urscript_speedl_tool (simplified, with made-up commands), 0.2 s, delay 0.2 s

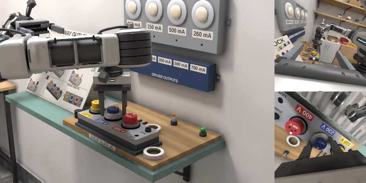R -76 421 1127, 0 100 0, -100 0 1, 55. L -318 213 1364, 69 7 -72, -73 -1 -69, 110. Camera 506, 0 30 95, 100 0 0

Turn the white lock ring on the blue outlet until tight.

right: speedl(in_tool([0.000, 0.000, 0.000, 0.00, 0.00, 1.95]), a=5)
right: rq_move(151)
left: speedl(in_tool([0.000, 0.000, 0.000, 0.00, 0.00, 0.00]), a=5)
left: rq_move(0)
